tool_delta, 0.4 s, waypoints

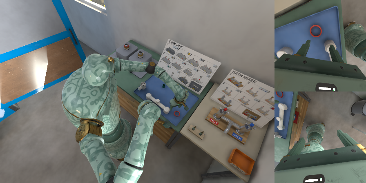R 34 685 227, 0 100 0, -7 0 -100, 110. L 286 976 497, 0 100 0, -96 0 -27, 65. Base. Camera 1067, -2 83 56, 100 3 0

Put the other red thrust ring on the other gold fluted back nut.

R502502501500500500500 L502499501500500500500 B532452537
